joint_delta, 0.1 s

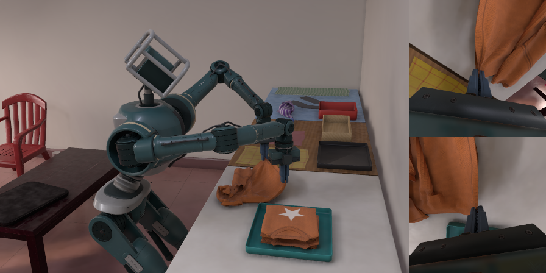R joints 97 -8 -101 53 -78 83 -55, 523 87 82, 3 0 -100, 90 43 3, 3. L joints -40 127 27 113 110 -61 -26, 416 311 81, 3 -1 -100, -91 -42 -2, 3. Torso joints 267. Base. Camera 668 -1529 781, -26 92 -31, 97 26 -3

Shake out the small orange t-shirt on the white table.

R542535511588503506580499 L560480500526499468485499 B500500500
